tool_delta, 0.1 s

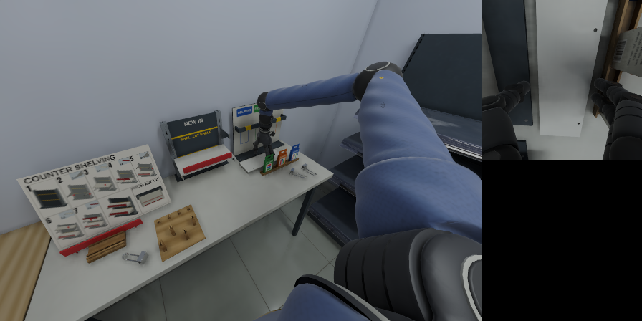R 135 615 831, -1 100 0, 52 0 -85, 118, tips 0 -71 177, 15 70 178, -15 69 178. Base. Camera 657, 0 61 79, 100 0 0

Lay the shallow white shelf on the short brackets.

R499500512500500500501t500500500i500500500m500500500 B500500500
